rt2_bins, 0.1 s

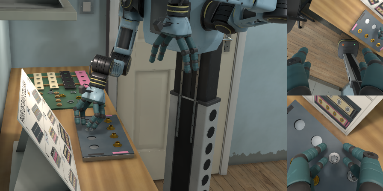R 473 -56 911, 41 9 -91, 21 -98 0, 34, tips 19 -26 131, 19 25 131, -19 26 131, -19 -25 131. L 431 290 1209, 0 0 -100, 0 -100 0, 112, tips 19 66 131, 19 -66 131, -19 -66 131, -19 66 131. Base. Camera 1281 969 1494, -69 -64 -34, -69 72 5

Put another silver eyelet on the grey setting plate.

0 126 108 130 128 128 119 171 128 128 128 128 128 128 128 128 128 128 128 128 128 128 128 128 128 128 0 128 128 128 128 128 128 128 128 128 128 128 128 128 128 128
